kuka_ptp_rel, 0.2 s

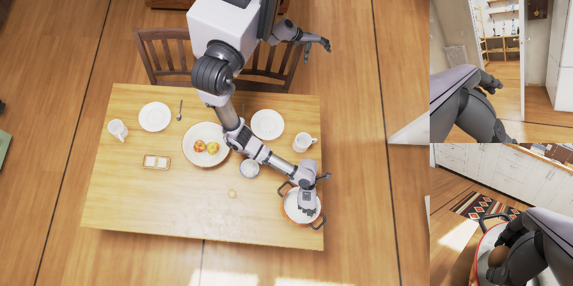R joints 13 3 70 148 58 -95, 550 -272 90, 26 8 -96, 37 -93 3, 33, tips 16 20 125, 22 66 125, 5 70 125, -12 62 122, -31 63 109. L joints -54 16 121 -58 -29 121, 265 339 255, 55 -17 -82, -59 -77 -23, 96, tips 15 12 123, 26 -105 124, 5 -106 125, -16 -106 122, -40 -102 103. Torso joints 638. Base. Camera 309 -620 1458, -20 27 -94, 87 49 -4

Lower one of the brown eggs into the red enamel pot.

R: PTP_REL {A1 2.86, A2 -0.43, A3 -9.10, A4 -3.02, A5 -5.11, A6 4.44}
R: GRIP(17.8)
L: PTP_REL {A1 0.08, A2 -0.04, A3 0.00, A4 0.09, A5 0.00, A6 -0.13}
